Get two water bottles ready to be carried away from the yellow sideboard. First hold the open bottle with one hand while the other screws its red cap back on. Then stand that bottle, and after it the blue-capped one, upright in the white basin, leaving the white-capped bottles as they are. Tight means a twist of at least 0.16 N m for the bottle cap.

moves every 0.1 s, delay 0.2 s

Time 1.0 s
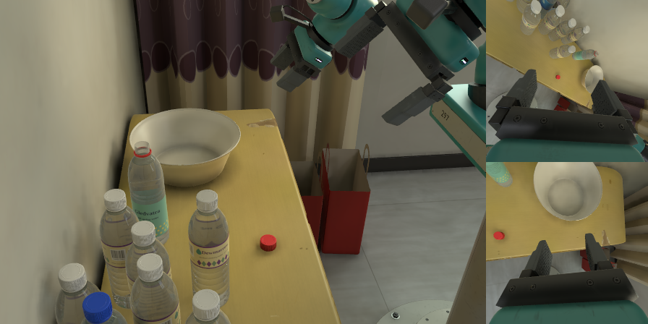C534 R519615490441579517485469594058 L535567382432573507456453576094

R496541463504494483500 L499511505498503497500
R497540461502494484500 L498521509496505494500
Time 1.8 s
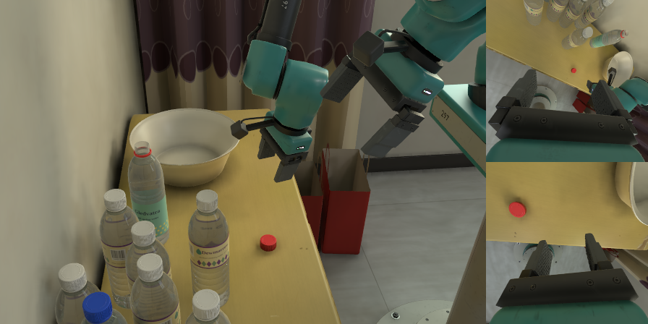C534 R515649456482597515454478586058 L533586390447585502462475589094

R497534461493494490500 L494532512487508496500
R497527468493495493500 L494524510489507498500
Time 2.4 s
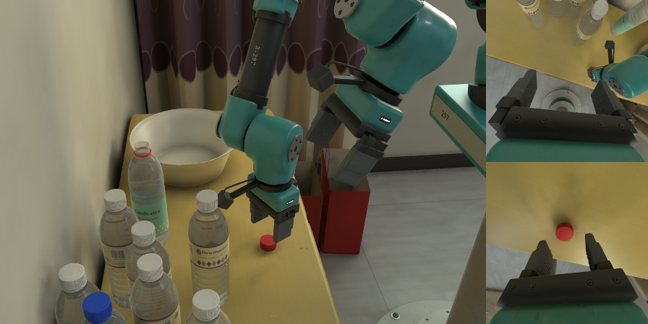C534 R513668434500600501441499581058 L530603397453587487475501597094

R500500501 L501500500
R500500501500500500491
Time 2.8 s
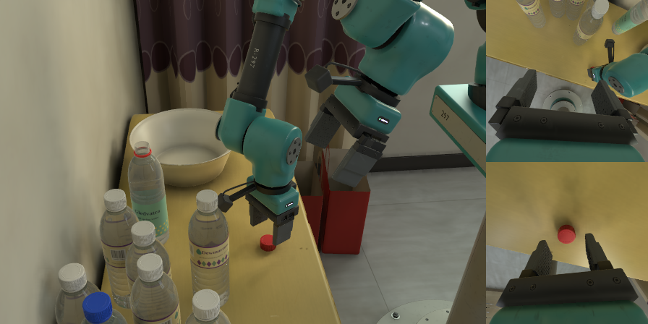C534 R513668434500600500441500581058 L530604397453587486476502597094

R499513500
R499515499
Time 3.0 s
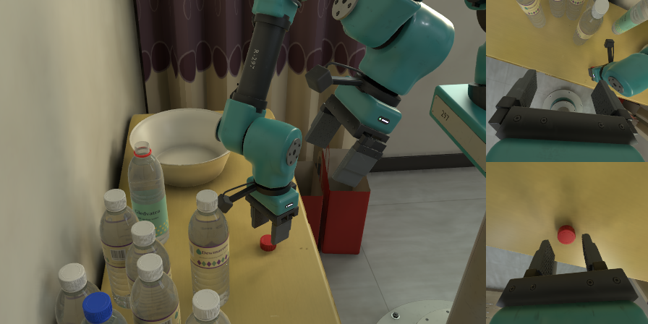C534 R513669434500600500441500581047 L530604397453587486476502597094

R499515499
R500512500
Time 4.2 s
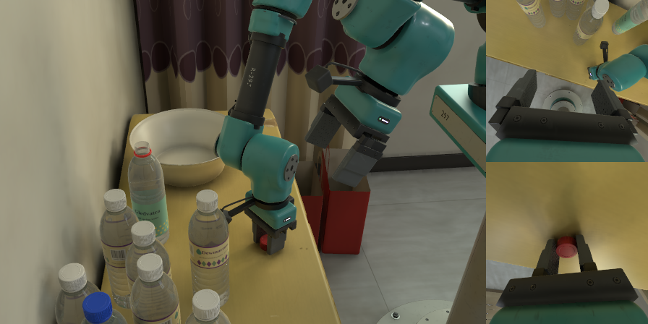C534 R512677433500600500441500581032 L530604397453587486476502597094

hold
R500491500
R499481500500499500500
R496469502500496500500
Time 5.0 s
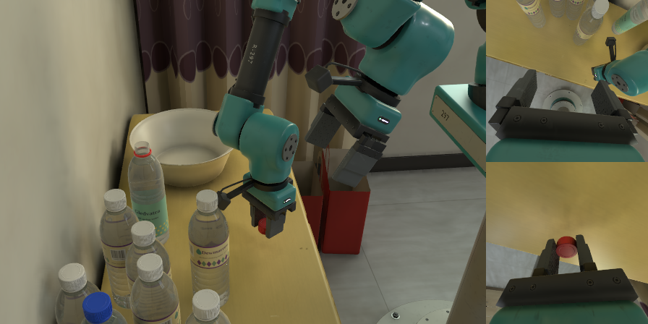C534 R511664434500600501436499577032 L530604397453587486476502597094

R483465507502482499500 L488525513489508502500
R482465507502482499500 L485529516488510505500
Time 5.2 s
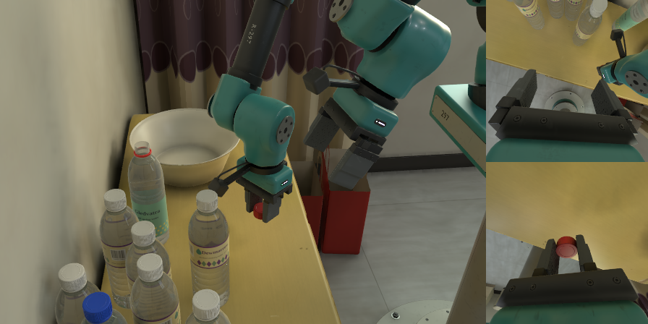C534 R508656436500600502427499569032 L529606398452586485478505598094

R481467506501482499500 L483529519489511507500
R479468505501482499500 L479530522490512508500
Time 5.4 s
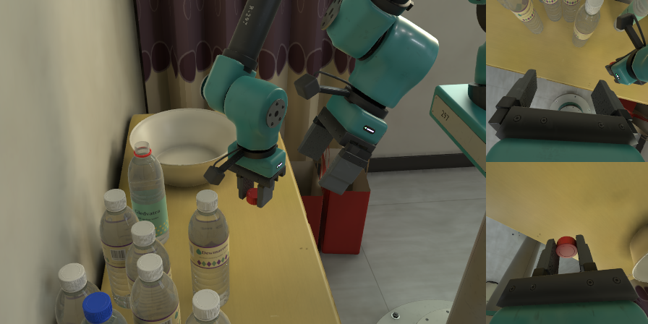C534 R504648437501600504418498558032 L526612401450584481484513598094

R478470504501482499500 L476530524491512510500
R475472503500482499500 L474529526494511512500
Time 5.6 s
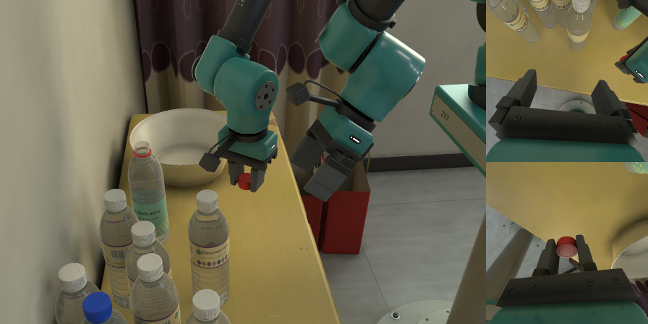C534 R500641439501600505411499546032 L523618405444580479492520598094

R473474502499482499500 L471528528498511513500
R471477502499482499500 L469528528501511514500
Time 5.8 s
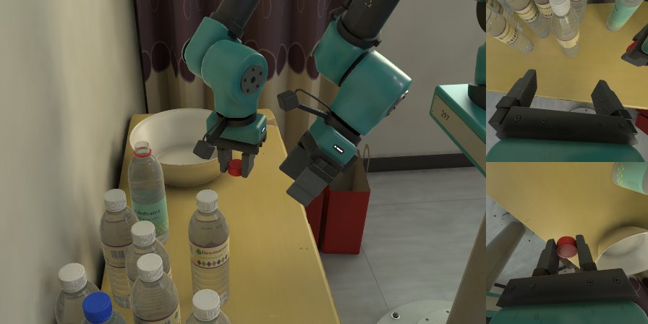C534 R496634440501600506406499533032 L517625410437574479499526596094

R470478500499482499500 L468527527503510515500
R469480499498482499500 L466525525506509515500
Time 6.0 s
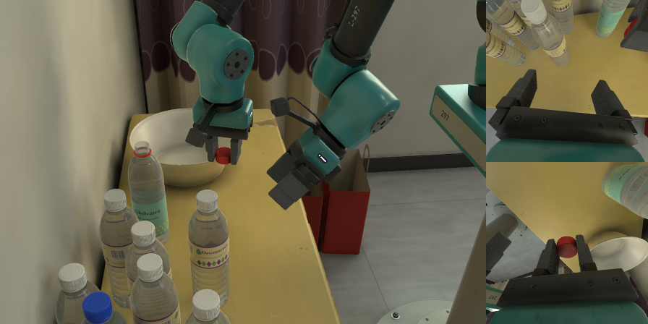C534 R490628440501600505402500519032 L511631416428568483505528596094

R468482498498483500500 L466524523508507514500
R469484498498483500500 L466523520509506514500
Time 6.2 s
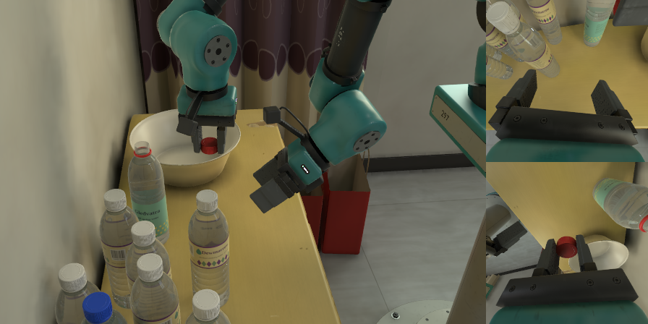C534 R483623441501600504400501506032 L504637422420560491509527596094

R472485498498485500500 L465521516510506514500
R479490499498489501500 L465519512510505514500
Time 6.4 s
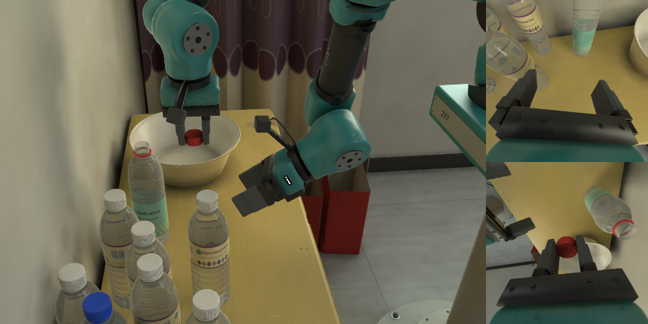C534 R476619440501600502400502492032 L497642428414552499512522597094

R486493499499490501500 L465518510511504514500
R492496500499478500500 L467517507511504513500
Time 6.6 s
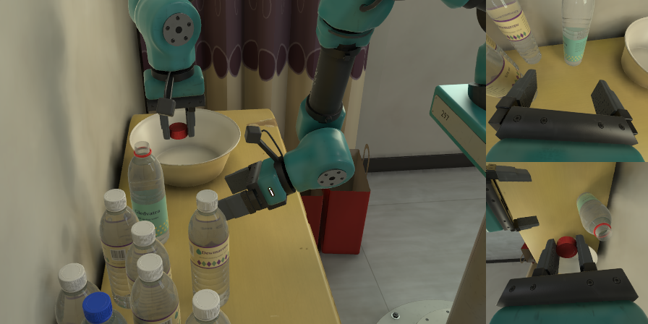C534 R470615440501600501402502480032 L489647432410543506514516598094

R498500500500465500500 L471514504509503511500
R500501500500460500500 L478510502507502508500
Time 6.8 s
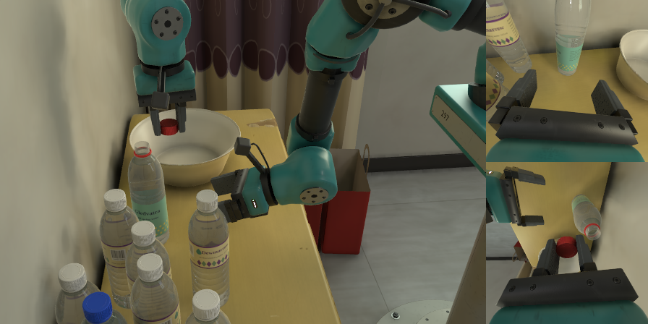C534 R466614440500600500404500473032 L481651434406532512516510598094

R500500499500459500500 L485506500505501506500
R500500500500458500500 L492504499
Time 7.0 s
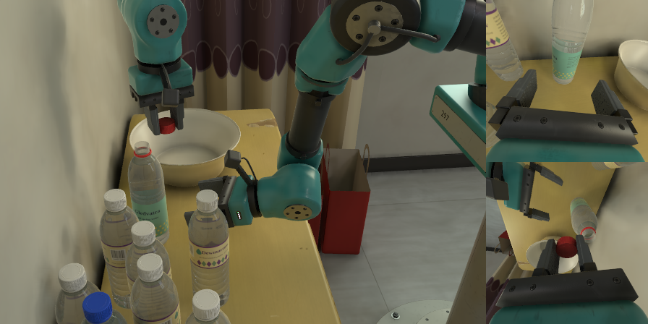C534 R466614440501600500414500449032 L475655436404524517518504598094

R500500500500458500500 L497501499501500501500
R500500500500459500500
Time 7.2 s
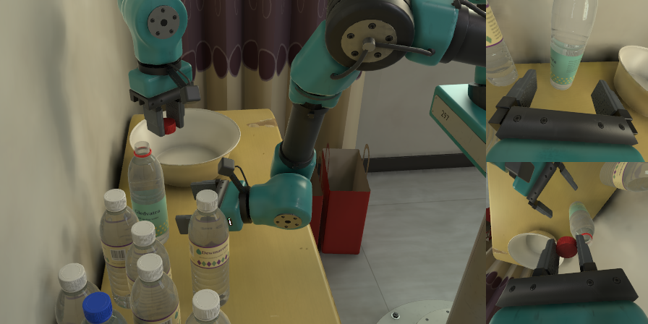C534 R466614440501600500434500425032 L472656436404519519519501598094

R500500500501460500500
R500500500501467500500
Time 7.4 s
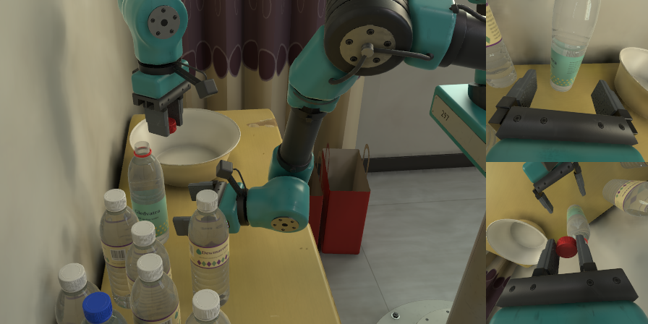C534 R466614440500600500461500408032 L471657436403518519519500598094

R500500500500476500500
R500500500500487500500
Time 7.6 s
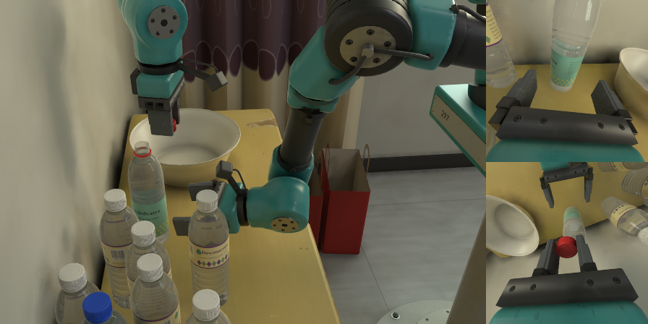C534 R466614440500600500491500400032 L471657436403518519519500598094

hold
hold
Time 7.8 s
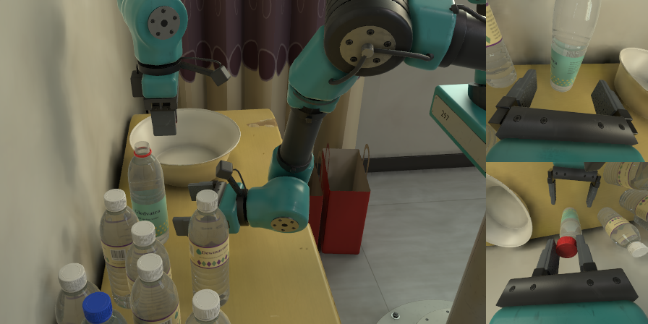C534 R466614440500600500510500400032 L471656436403518519519500598094

hold
L493499501
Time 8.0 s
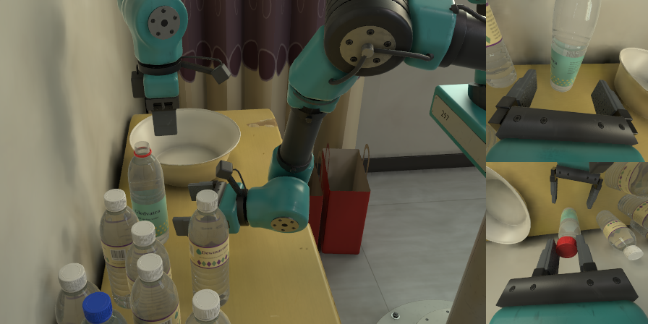C534 R466614440500600501513501401032 L471656436403518519519500598094

L485497502
L476496503
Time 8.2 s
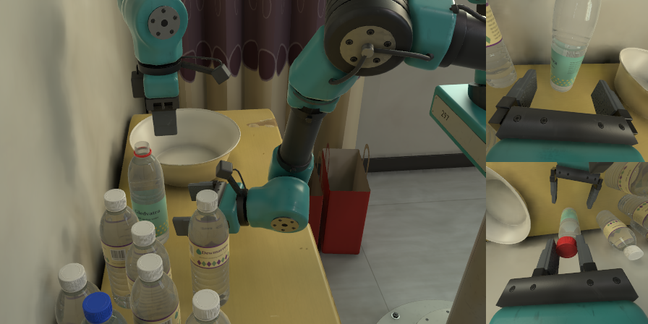C534 R466614440500600501513501401032 L471656436403518519519500598094

L470497504
L470498504
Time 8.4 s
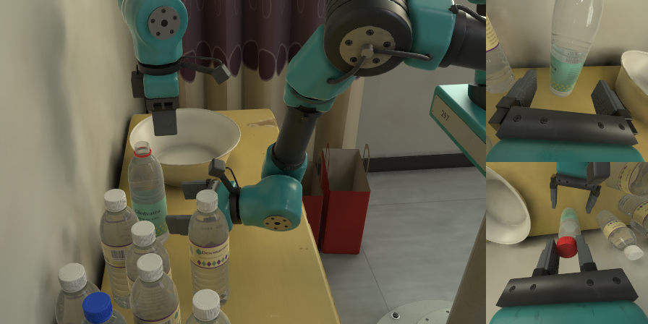C534 R466614440500600501513501401032 L466656436403518519519500598094

L473498504
L478499504
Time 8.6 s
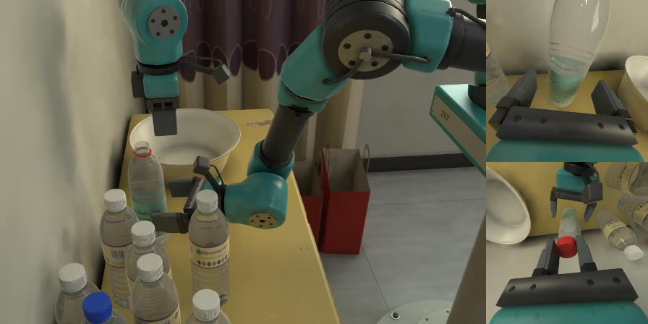C534 R466614440500600501513501401032 L459655438403518519519500598094

L484500503
L492500501
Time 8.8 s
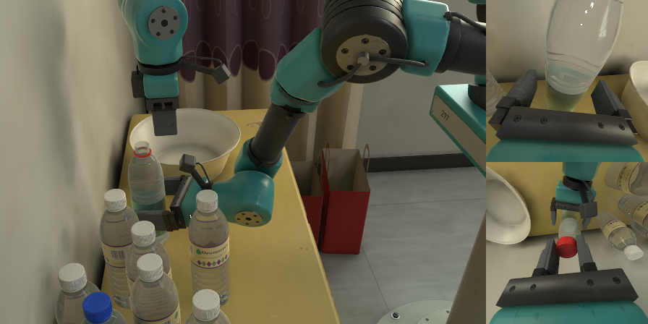C534 R466614440500600501513501401032 L453655438403517519519500598094

hold
hold
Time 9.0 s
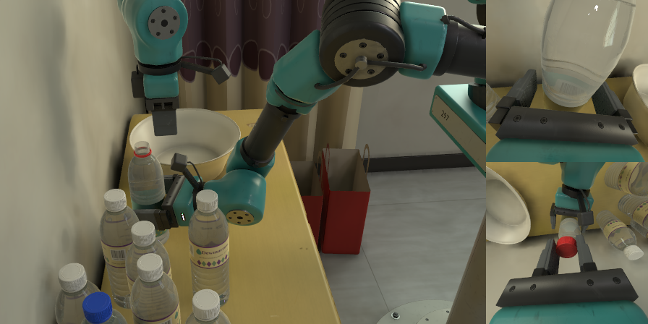C534 R466614440500600501513501401032 L450655439403518519519500598094

L500500500500500501462
hold
L500500500
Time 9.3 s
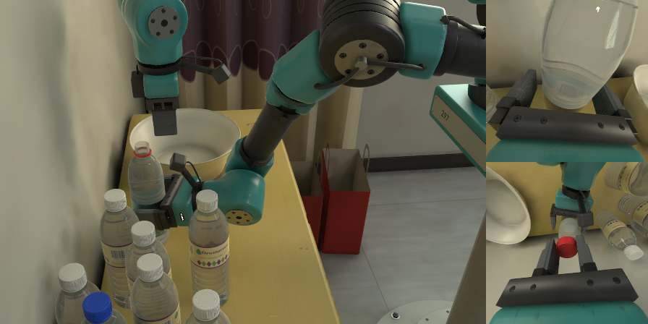C534 R466614440500600501513501401032 L450655439403518519519500598094

hold
hold
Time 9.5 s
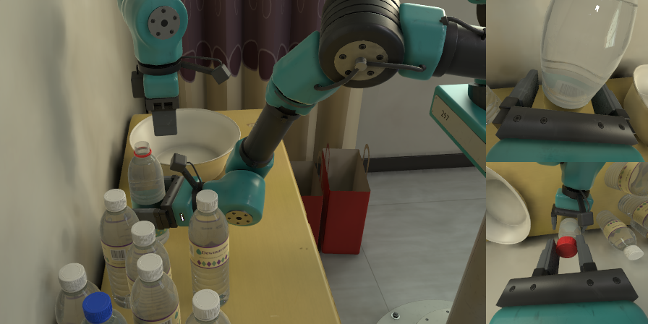C534 R466614440500600501513501401032 L450655439403517519519500598084

hold
hold
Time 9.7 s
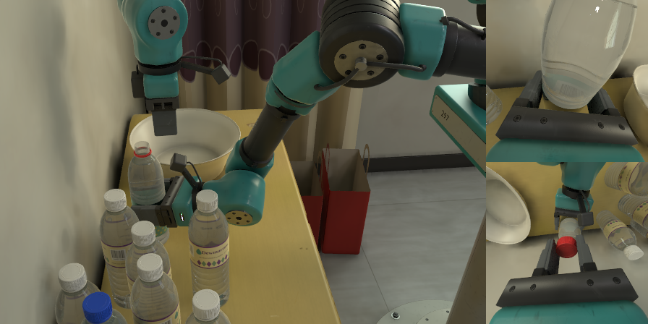C534 R466614440500600501513501401032 L450655439403517519519500598066

hold
hold
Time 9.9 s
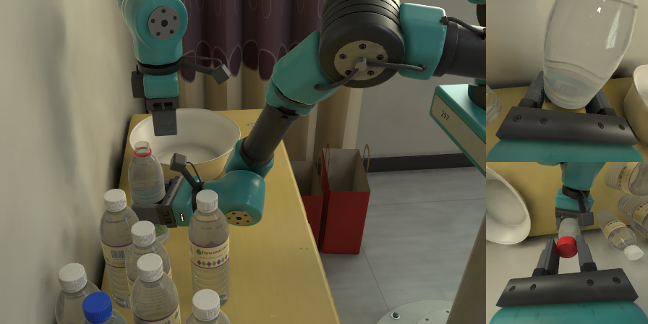C534 R466614440500600501513501401032 L450655439403517519519500598061

hold
L507495501
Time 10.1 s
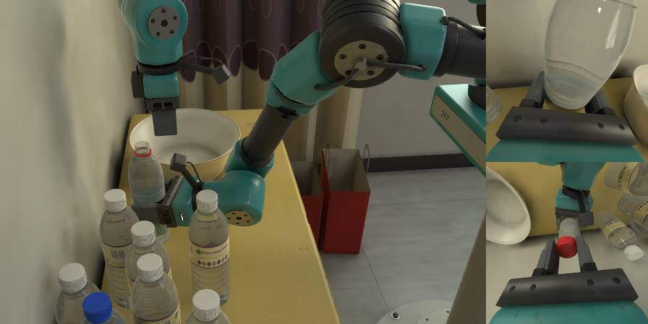C534 R466614440500600501513501401032 L450655439403517519519500598060

L515491503
L521492504
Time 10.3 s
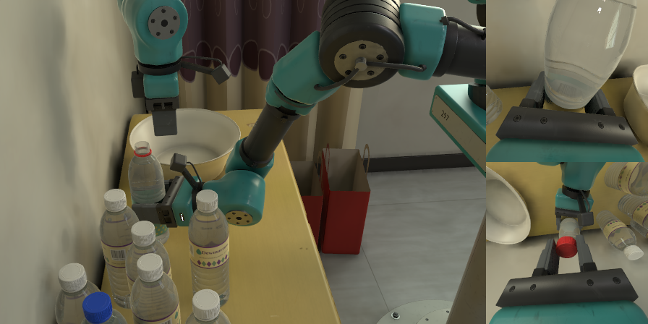C534 R466614440500600501513501401032 L450655439403517519519500598060

L524498504
L519503503
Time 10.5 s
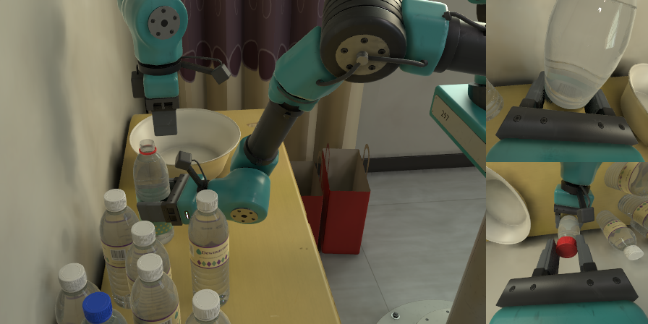C534 R466614440500600501513501401032 L454653440403517519519500598060

L511505503
L505504502
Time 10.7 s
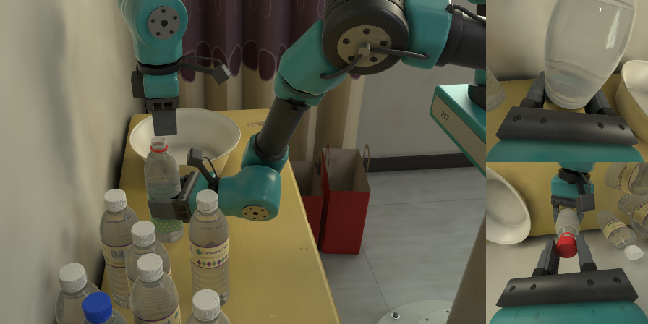C534 R466614440500600501513501401032 L459653440403517519519500598060

hold
hold
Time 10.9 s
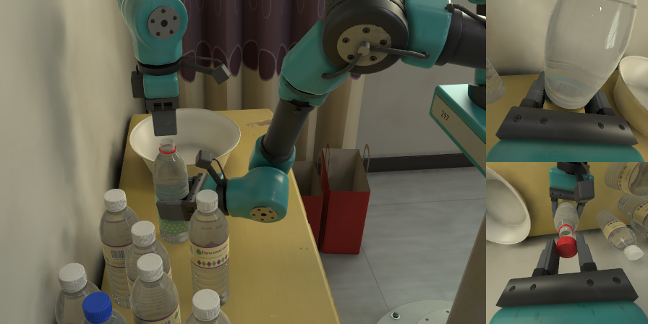C534 R466614440500600501513501401032 L462655441403517519519500598060

R500501501
R500503501
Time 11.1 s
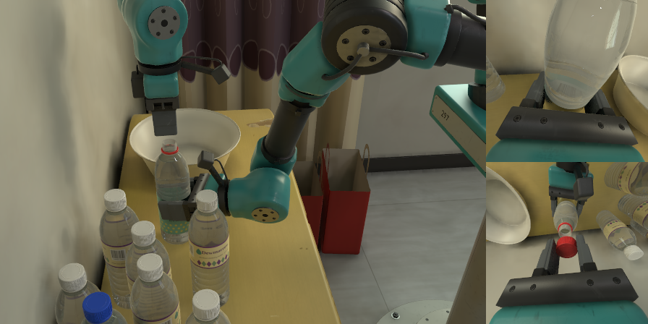C534 R466614440500600501513501401032 L462655441403517519519500598060

R501504501
R501505501
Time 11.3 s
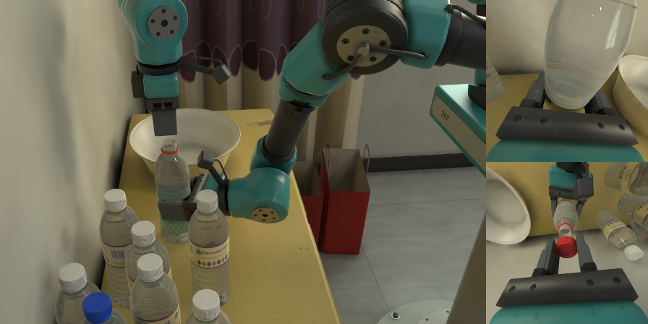C534 R466614440500600501513501401032 L462655441403517519519500598060

R500505501499500500500
R500506501
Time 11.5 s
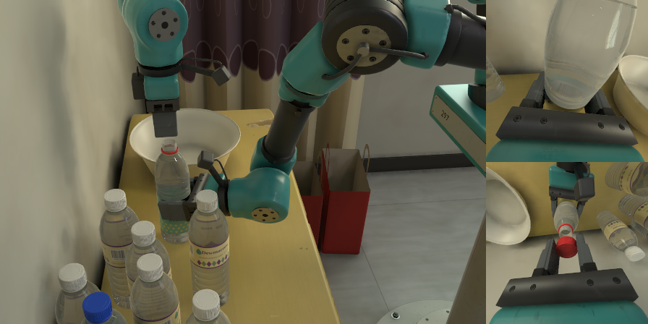C534 R466615440500600501513501401032 L462655441403517519519500598060

R501506501
R501506501
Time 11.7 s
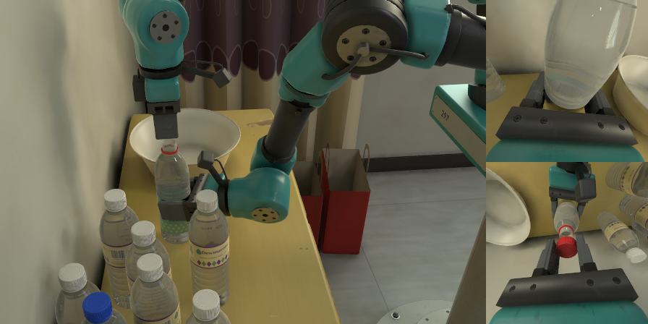C534 R466616440500600500513500401032 L462655441403517519519500598060

R500505500
R500505500
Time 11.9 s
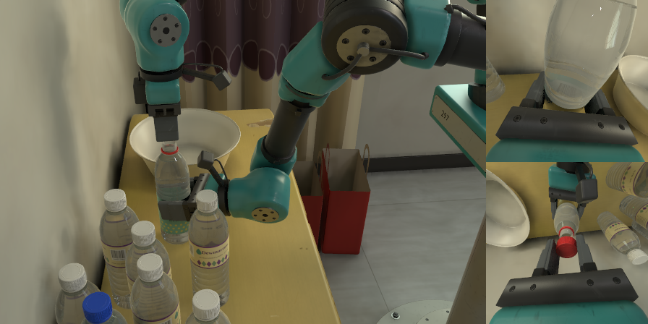C534 R466617441500600500513500401032 L462655441403517519519500598060

R500505500
R500506500
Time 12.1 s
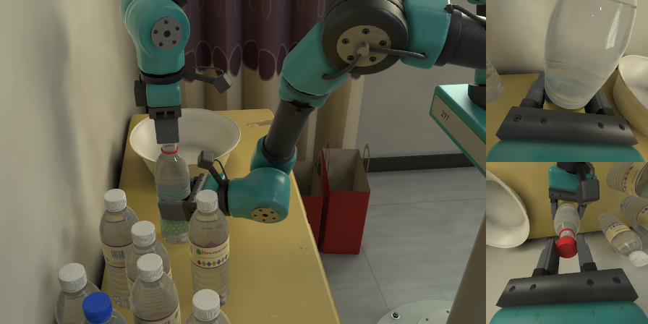C534 R466618441500600500513500401032 L462655441403517519519500598060

R500506500
R500506500
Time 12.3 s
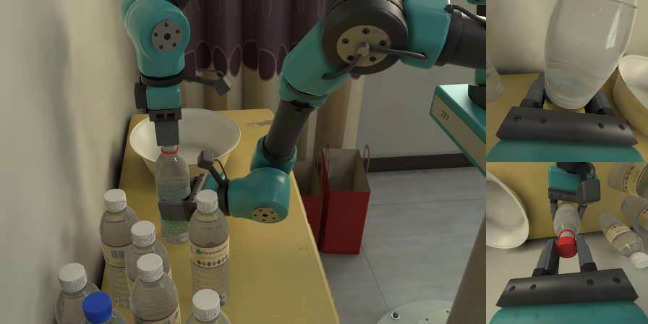C534 R466620441500600500513500401032 L462655441403517519519500598060

R500506500
R500506500
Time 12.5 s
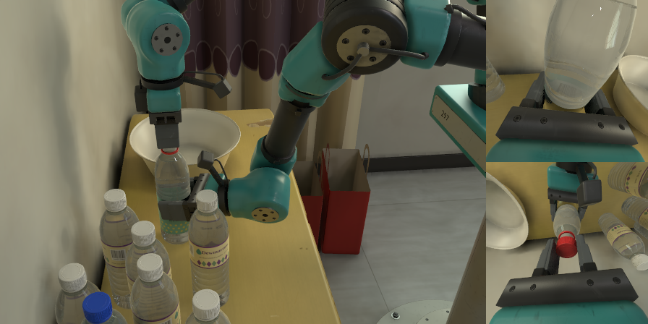C534 R466621441500600500513500401032 L462655441403517519519500598060

R500504500
hold
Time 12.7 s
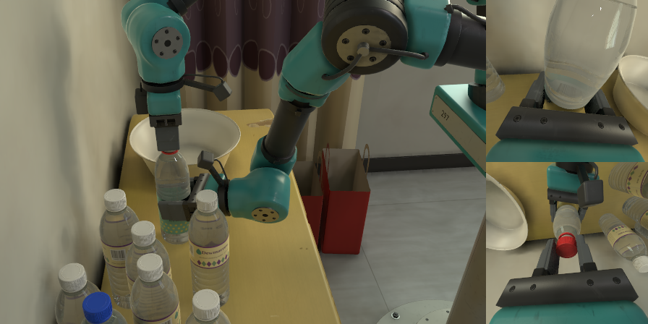C534 R466622441500600500513500401032 L462655441403517519519500598060

R501501500
hold
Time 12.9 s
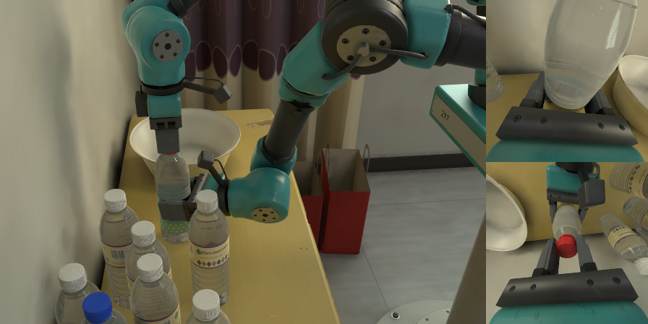C534 R466623441500600500513500401032 L462655441403517519519500598060

hold
R500501500500513500500
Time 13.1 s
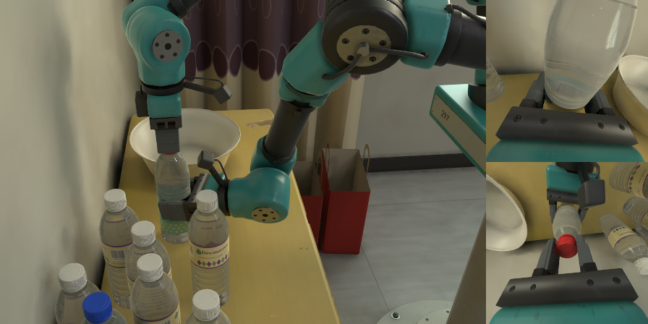C534 R466623441500600500513500401032 L462655441403517519519500598060

R500501500500528500500
R500501500500540500500
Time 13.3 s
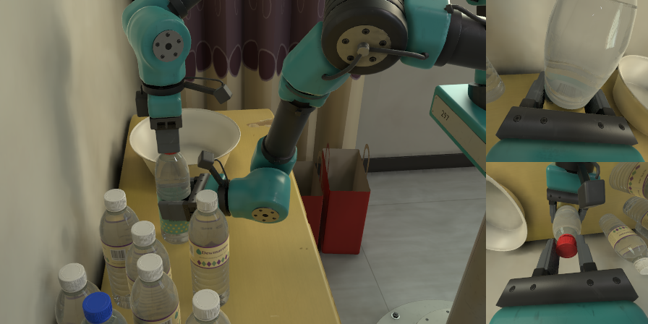C534 R466623441500600500513500401032 L462655441403517519519500598060

R500501500500548500500
R500501500499551500500
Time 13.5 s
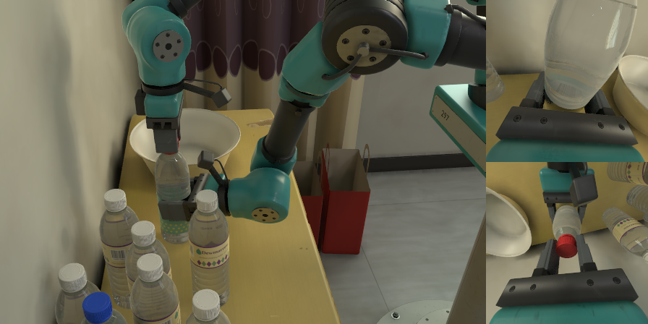C534 R466623441500600500492500400032 L462655441403517519519500598060

R500501500499551500500 L500500500
R500501499500552500500
